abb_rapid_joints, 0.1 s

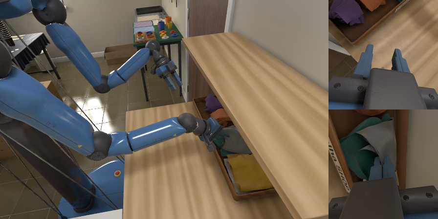R joints -9 16 79 -1 -43 -89, 704 -121 61, 78 11 -61, 61 9 79, 6. L joints 9 9 113 36 -97 -48, 551 159 164, 41 -52 -75, -79 -62 0, 39. Torso joints 662. Base. Camera 418 -604 668, 6 76 -65, 99 -14 -8
T_ROB_R: MoveAbsJ [-8.9,15.9,79.1,-1.1,-42.8,-88.8], vmax, fine, tool0;
T_ROB_R: g_MoveTo 5.9;
T_ROB_L: MoveAbsJ [9.0,9.1,112.8,35.8,-96.8,-48.5], vmax, fine, tool0;
T_ROB_L: g_MoveTo 39.2;
Set_torso [662.2];
Set_base [0.0,0.0,0.0];

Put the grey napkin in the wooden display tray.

T_ROB_R: MoveAbsJ [-8.8,14.6,78.8,-0.9,-40.2,-88.8], vmax, fine, tool0;
T_ROB_R: g_MoveTo 0.0;
